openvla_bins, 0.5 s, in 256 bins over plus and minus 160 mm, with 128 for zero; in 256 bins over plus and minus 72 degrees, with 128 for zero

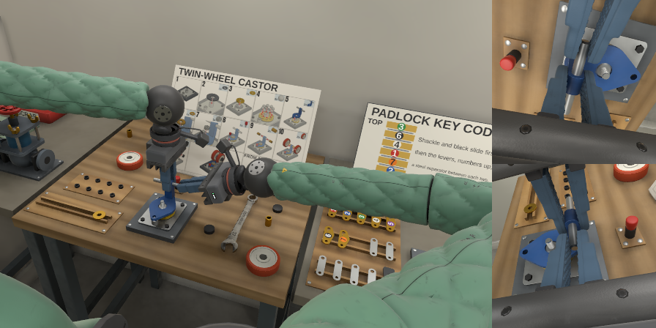R -149 53 947, -90 11 41, 30 -51 80, 9. L -189 48 958, -6 83 55, -30 51 -81, 16. Base. Camera 665, 6 -83 -56

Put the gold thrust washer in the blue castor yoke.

128 128 128 128 128 128 17 129 116 120 128 128 128 71 128 128 128
